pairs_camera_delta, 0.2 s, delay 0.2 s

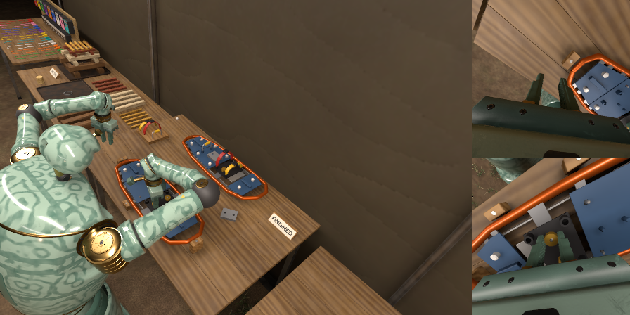R -340 188 1227, -13 77 62, -45 -61 66, 24. L -607 -80 1384, -13 77 62, 93 32 -20, 29. Base. Camera 1829, 12 -77 -62

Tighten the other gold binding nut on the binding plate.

R: position x=+1 y=+1 z=+0 rotation rx=-6.4 ry=+39.2 rz=+31.7 grip=-24 | L: position x=+0 y=+0 z=+0 | base forward=+0 left=+0 turn_left=+0.0
